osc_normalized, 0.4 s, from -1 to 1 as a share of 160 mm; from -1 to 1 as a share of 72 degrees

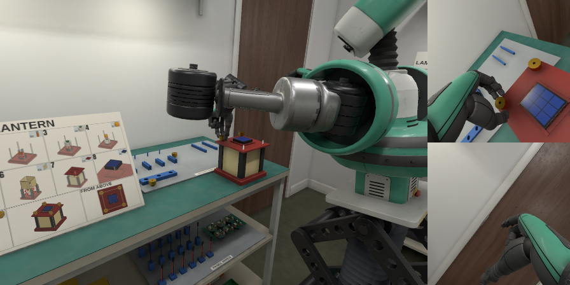R 564 -382 330, 65 0 -76, 76 -1 65, 72, tips 16 -12 123, 15 106 123, 6 44 74, -10 40 66, -21 39 59. L 494 129 159, -2 -1 -100, -96 28 1, 29, tips 15 -24 124, 24 -69 126, 7 -69 125, -10 -40 65, -22 -40 57. Base. Camera -177 728 416, 73 -61 -30, -63 -78 4

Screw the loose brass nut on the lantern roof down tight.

[0.000, 0.000, 0.000, 0.000, 0.000, 0.000, -0.49, 0.000, 0.000, 0.000, 0.000, 0.000, 0.000, 0.000, 0.000, 0.000, 0.000, 0.000, 0.000, 0.000, 0.000, 0.000, 0.001, -0.002, -0.006, 0.009, -0.003, 0.651, 0.58, 0.001, -0.031, 0.000, 0.000, 0.038, 0.000, 0.000, 0.032, 0.000, 0.001, 0.000, 0.007, 0.005, 0.001, 0.014, 0.000, 0.000, 0.000]
